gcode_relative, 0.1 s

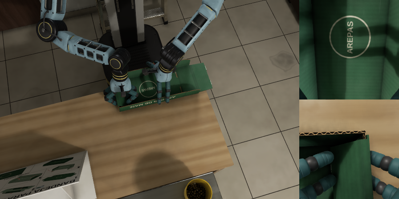R 557 -153 24, 43 -15 -89, -8 -99 13, 37, tips 19 -26 111, 19 27 111, -19 27 111, -19 -26 110. L 521 14 47, 1 -25 -97, -100 2 -1, 112, tips 18 94 113, 19 -94 113, -19 -93 114, -19 95 112. Base. Camera 997 -146 1165, -34 9 -93, 26 96 0

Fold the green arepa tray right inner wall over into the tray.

T1 G91 G1 X0.1 Y-1.5 Z-0.8 A-0.7 B0.0 C-0.2 S27.3
T1 M100 (thumb) 0.0 5.1 -1.3
T1 M100 (index) 0.0 -6.9 -2.9
T1 M100 (middle) 0.0 -7.2 -2.8
T1 M100 (ring) 0.0 6.0 -3.0
